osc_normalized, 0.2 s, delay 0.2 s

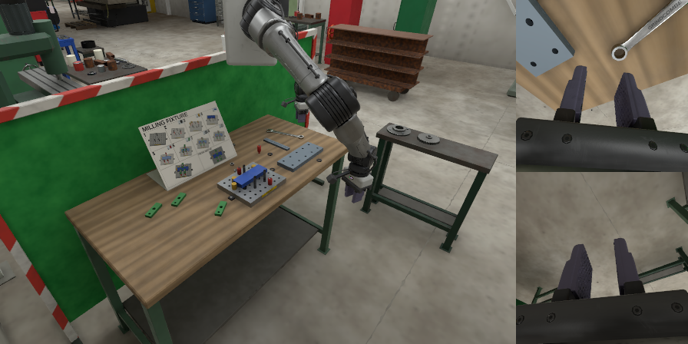R 374 -362 1039, 0 0 -100, -50 86 0, 28. L 221 313 1023, 0 0 -100, -20 98 0, 34. Base. Camera 93 -1244 1739, -5 82 -57, 100 6 -1

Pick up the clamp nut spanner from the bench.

[0.000, 0.000, 0.000, 0.000, 0.000, 0.000, 0.41, -0.136, 0.162, -0.188, -0.002, 0.000, -0.330, 0.28, 0.000, 0.000, 0.000]
